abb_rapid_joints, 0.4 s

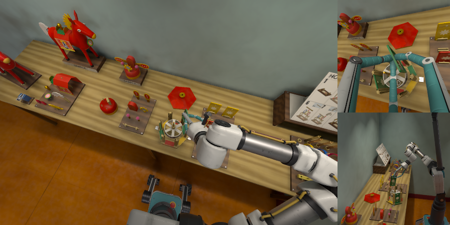R joints 136 45 -92 131 -101 70 37, 540 -13 257, 65 30 -70, -33 -71 -62, 0, tips 0 -6 198, 7 4 200, -4 1 199. Torso joints 176. Base. Camera 246 7 935, 40 10 -91, 23 -97 0
MoveAbsJ [136.2,45.3,-92.5,130.9,-101.2,70.0,37.2], vmax, fine, tool0;
g_MoveTo 0.0;
Set_thumb [0.0,-6.2,197.9];
Set_index [7.3,3.6,199.8];
Set_middle [-4.4,1.0,198.8];
Set_torso [175.5];
Set_base [0.0,0.0,0.0];

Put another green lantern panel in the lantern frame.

MoveAbsJ [137.3,42.4,-93.3,129.2,-99.7,73.9,36.7], vmax, fine, tool0;
g_MoveTo 20.4;
Set_thumb [0.0,8.5,191.6];
Set_index [-16.8,-11.2,187.8];
Set_middle [18.5,-9.2,187.8];
